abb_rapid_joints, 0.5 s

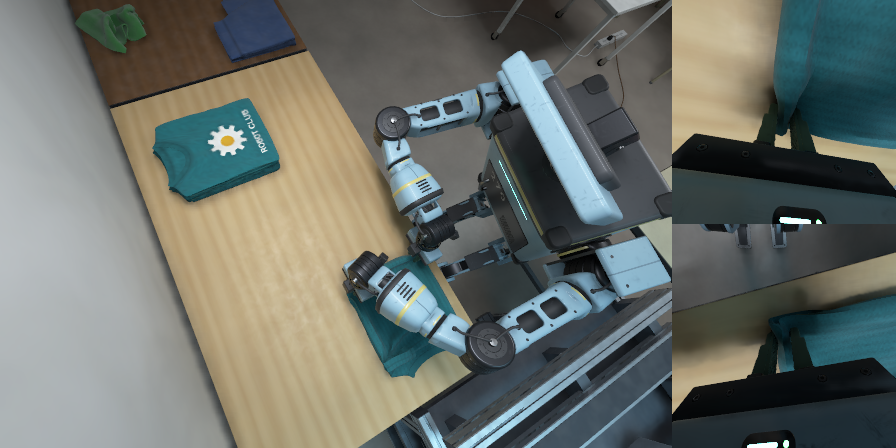R joints 107 8 -99 110 77 -78 91, 344 56 19, -3 10 -99, -21 97 11, 19. L joints 116 18 -106 77 90 -78 72, 565 110 19, -1 10 -100, -21 97 10, 18. Torso joints 398. Base. Camera 773 195 1005, -20 -29 -94, -96 26 12
T_ROB_R: MoveAbsJ [106.6,8.0,-98.6,109.8,76.7,-78.3,91.4], vmax, fine, tool0;
T_ROB_R: g_MoveTo 19.3;
T_ROB_L: MoveAbsJ [115.8,17.7,-106.4,76.6,90.2,-78.5,71.8], vmax, fine, tool0;
T_ROB_L: g_MoveTo 18.0;
Set_torso [398.5];
Set_base [0.0,0.0,0.0];

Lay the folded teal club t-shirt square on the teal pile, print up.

T_ROB_R: MoveAbsJ [106.5,7.1,-98.8,109.1,76.5,-78.4,91.7], vmax, fine, tool0;
T_ROB_R: g_MoveTo 6.2;
T_ROB_L: MoveAbsJ [115.6,18.3,-106.5,77.1,89.9,-78.0,71.7], vmax, fine, tool0;
T_ROB_L: g_MoveTo 7.0;
Set_base [0.0,0.2,0.0];
